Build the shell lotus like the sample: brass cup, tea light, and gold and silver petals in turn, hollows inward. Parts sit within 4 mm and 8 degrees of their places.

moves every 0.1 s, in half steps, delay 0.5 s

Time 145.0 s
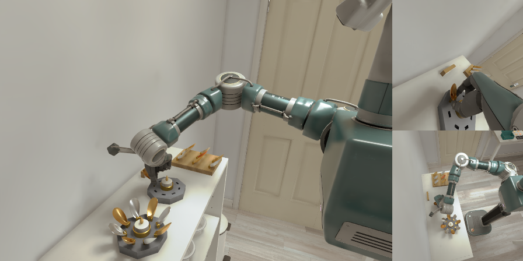C521 R471610419503599513502487599002t514534624i516558625m507545563r490543556l478542551e529537437

R501510496
R501506496
hold
hold
Rt502512497i502488496
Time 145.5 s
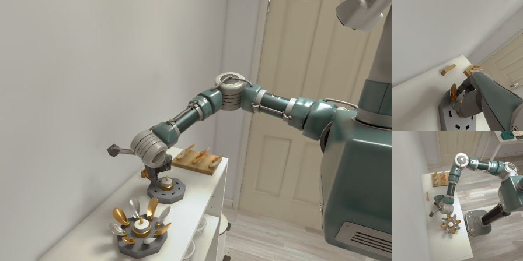C521 R471611419503599513502486599002t514534624i516558625m507545563r490543556l478542551e529537437

Rt501504499i501496499
Rt500499500i500501500
Rt500498500
Rt500497500i500501499
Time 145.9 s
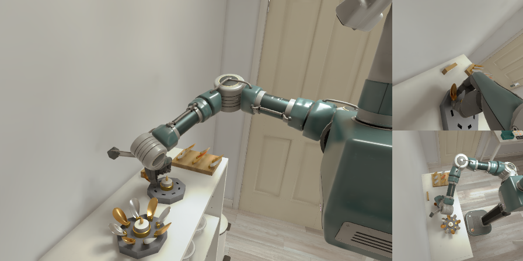C521 R471612418503599513502486599002t514534624i516558625m507545563r490543556l478542551e529538437

Rt500497500i500501499
Rt500495500i500503499
Rt500495500i499503500
Rt500494500i499502500
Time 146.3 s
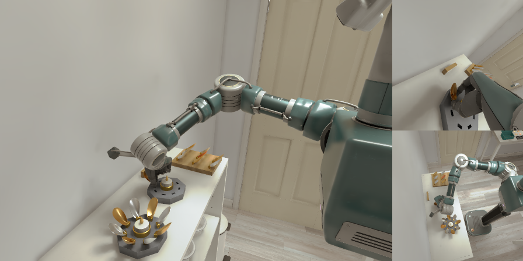C521 R471612418503599513502487599003t515534624i516560626m507545563r490543556l478542551e529538437

Rt500495501
hold
R503498495
R502498493t500496501
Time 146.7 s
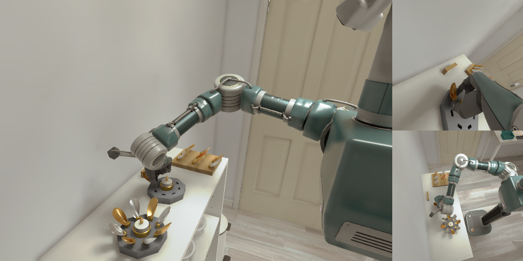C521 R471612419503599513502487599006t514532623i516562625m507545563r490543556l478542551e529538437

R506498492
R509496493
R511488495t499499500
R509476495t500501500m500500502r500499502l500499501
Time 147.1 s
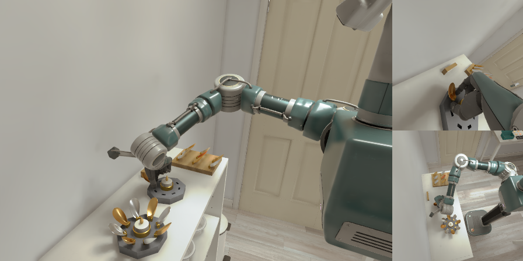C521 R471612418503599513502487599010t514529623i515564625m507545563r490543556l478542551e529538437

R505464496t500502500i500501500m500498504r500498504l500499503e504474499
R501454498500496500500t501502500m500497506r500496505l500499503e508456498
R503442512500478500500i500501501m500499506r500498506l501499505e524438512
R510440528499456498500r500500504l500499503e550434538
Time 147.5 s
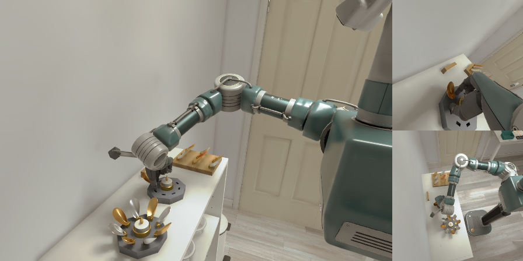C521 R473612418503599513501487599013t514526624i515564625m507545563r490543556l478542551e529538437

R517456547501436496500m500500503r500501503l500500503e575460569
R520474559501420496500m500500502r500500502l500500502e597486589
R521482563501414498500m500500502r500500502e615494593
R521484563504414499500m500500502r500500502l500500502e627500585
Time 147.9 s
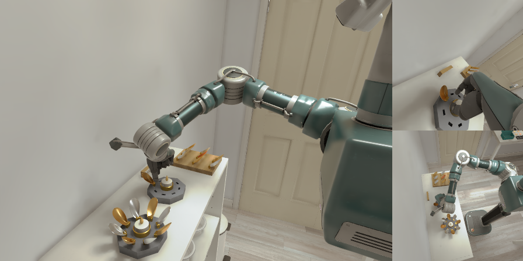C521 R473605418502599513500487599011t514528624i515565625m507543567r490541559l478540553e530532437

R522486558504412499500e635512575
R522490556503414497500m500501502l501500501e633524563
R521494554503420497500e620526546
R518498551502426499500l501499500e602522530
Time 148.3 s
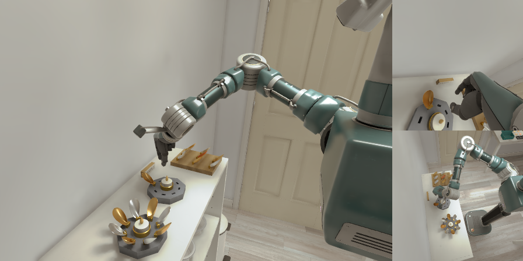C521 R476595429498599514450487585011t515528624i515566626m507543571r490540564l478540558e546523451

R515500546502434501500
R513500538502446501500
R513502532502452501500
R513500532502454501500e529532509
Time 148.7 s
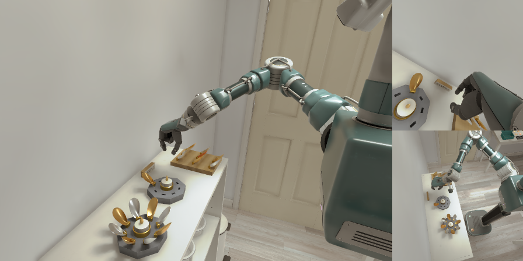C521 R481593442491599513408487538011t515528624i515565626m507543574r490541566l479540559e574524467

R513504534502454501500e524546510
R515506533502452501500e517554510
R515506531502450501500e508558508
R515508533504448501500e495554505
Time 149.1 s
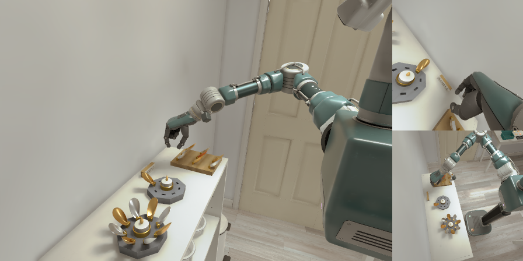C521 R484593452486599509401487493011t515528624i515565626m507544574r490541566l479539559e591528471

R517510541504438501500e480548503
R521512548502428501500
R522514550501424502500
R520512549501426504500
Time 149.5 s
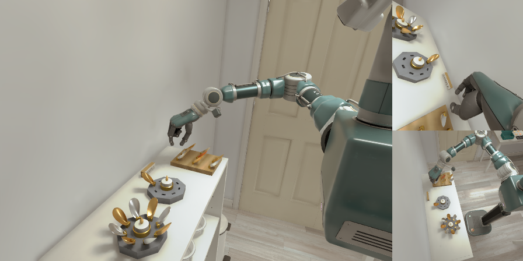C521 R486594460483598505409486460011t515528624i515565626m507544574r490541566l479539559e596536473

R514514536501442504500
R507518519502462501500
R504514505502482501500
R502504499502494499500
